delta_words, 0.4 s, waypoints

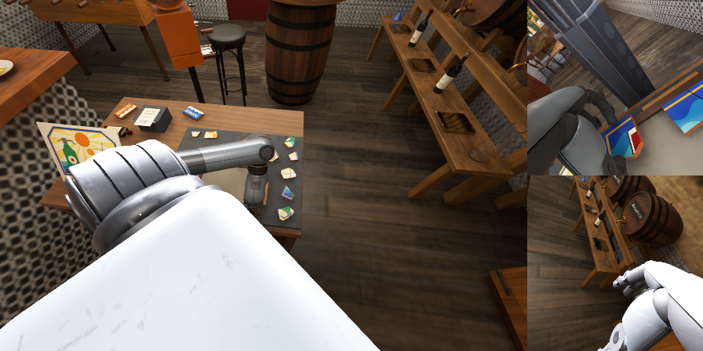R 532 167 107, 0 100 0, 73 0 68, 96, tips 17 -13 122, 29 106 123, 6 107 125, -18 107 121. L -41 644 293, -1 100 -1, 8 1 100, 25, tips 17 -18 108, 26 -74 109, 6 -45 64, -13 -42 57. Base. Head 47 57. Camera 1512, 0 84 54, 100 0 0

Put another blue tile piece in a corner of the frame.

R right 0 L right 2 up 1 away 5 tipnear 1 tipright 3 close 15t501493499i500507498m500500500r500499499 B500500500 E500500
